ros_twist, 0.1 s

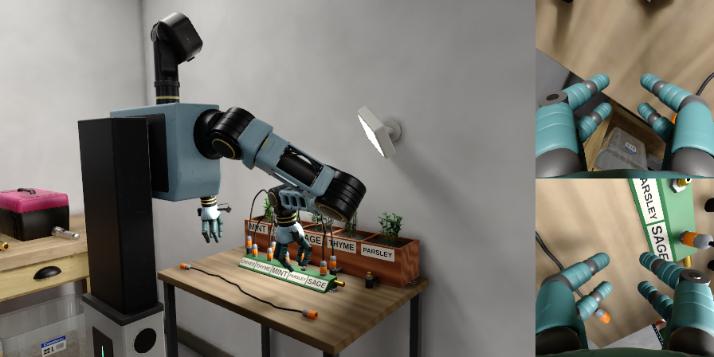R 377 -151 905, 22 -1 -98, 90 -38 21, 30, tips 18 -23 131, 19 23 131, -19 23 131, -19 -23 131. L 431 306 901, 15 2 -99, -82 -56 -13, 31, tips 19 24 131, 19 -24 131, -19 -23 131, -19 23 131. Base. Camera -537 -909 1305, 72 68 -11, 68 -73 -2

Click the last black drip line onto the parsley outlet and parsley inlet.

right_twist: {linear: {x: -0.109, y: -0.148, z: -0.042}, angular: {x: -0.75, y: 0.28, z: 0.46}}
right_gripper: {position: 0.030}
right_thumb: {thumb_x: 0.000, thumb_y: 0.000, thumb_z: 0.000}
right_index: {index_x: 0.000, index_y: 0.000, index_z: 0.000}
right_middle: {middle_x: 0.000, middle_y: 0.000, middle_z: 0.000}
right_ring: {ring_x: 0.000, ring_y: 0.000, ring_z: 0.000}
left_twist: {linear: {x: -0.166, y: -0.025, z: -0.021}, angular: {x: 0.77, y: 0.52, z: -0.26}}
left_gripper: {position: 0.031}
left_thumb: {thumb_x: 0.000, thumb_y: 0.000, thumb_z: 0.000}
left_index: {index_x: 0.000, index_y: 0.000, index_z: 0.000}
left_middle: {middle_x: 0.000, middle_y: 0.000, middle_z: 0.000}
left_ring: {ring_x: 0.000, ring_y: 0.000, ring_z: 0.000}
cmd_vel: {linear: {x: 0.000, y: 0.000}, angular: {z: 0.00}}
